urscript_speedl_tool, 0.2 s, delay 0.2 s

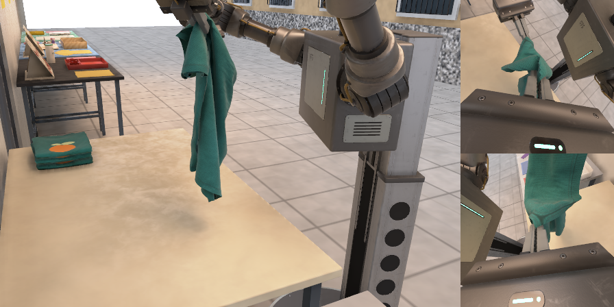R -45 174 1126, 33 58 -74, -93 6 -36, 2. L -62 71 955, 29 66 69, 94 -5 -35, 5. Base. Camera 583, 0 36 93, 100 -1 0

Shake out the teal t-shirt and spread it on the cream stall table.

speedl(in_tool([0.019, 0.028, -0.142, -0.28, -0.29, 0.20]), a=5) # right
rq_move(255) # right
speedl(in_tool([-0.018, -0.016, -0.005, 0.38, -0.14, -0.32]), a=5) # left
rq_move(255) # left
set_base([0.000, 0.000, 0.00])
